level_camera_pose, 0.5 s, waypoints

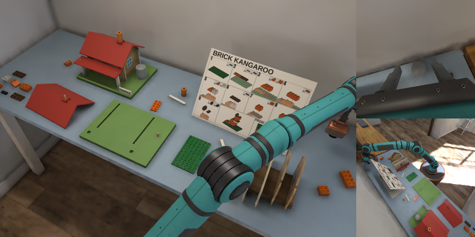R 657 849 843, 33 80 50, 84 -2 -54, 72. Base. Camera 977, 0 74 68, 100 0 0
R664712461533580550584498446072 B500500500

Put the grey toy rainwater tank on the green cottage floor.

R665734461535581547580500440072
